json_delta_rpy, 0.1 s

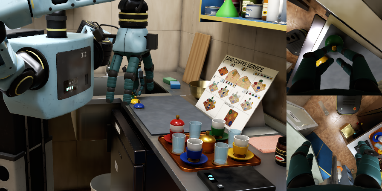R 422 -265 335, 0 0 -100, 0 100 0, 112, tips 19 -66 131, 19 66 131, -19 66 131, -19 -66 131. L 27 708 48, 0 0 -100, 37 93 0, 9, tips 18 12 131, 19 -13 132, -19 -8 131, -19 14 131. Base. Camera 709 -939 526, -35 90 -27, 93 37 3

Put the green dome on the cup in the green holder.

{"left": {"ring": {"ring_x": 0.0, "ring_y": -1.1, "ring_z": 0.0}}}
